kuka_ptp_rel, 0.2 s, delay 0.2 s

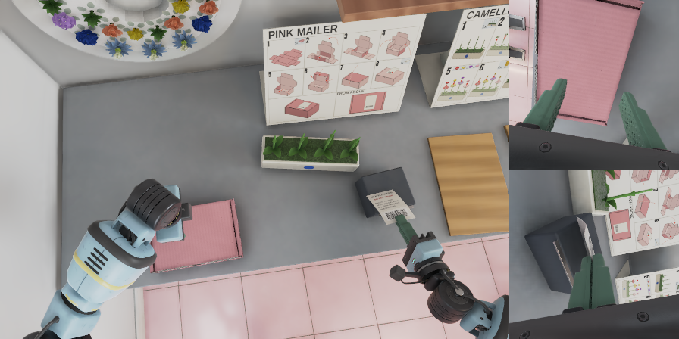R joints 59 77 -65 127 -2 -43 -6, 514 -343 146, 88 9 -46, 46 3 89, 0. L joints 100 29 -70 79 76 -101 -44, 582 192 195, 0 0 -100, 100 0 0, 60. Torso joints 437. Base. Camera 451 35 1015, 27 -4 -96, -14 -99 0

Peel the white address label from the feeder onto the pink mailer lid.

R: PTP_REL {A1 1.11, A2 -8.18, A3 -0.05, A4 1.02, A5 -0.06, A6 -9.00, A7 -2.72}
R: GRIP(0.0)
L: PTP_REL {A1 0.00, A2 -0.07, A3 -0.02, A4 -0.18, A5 -0.02, A6 0.03, A7 -0.09}
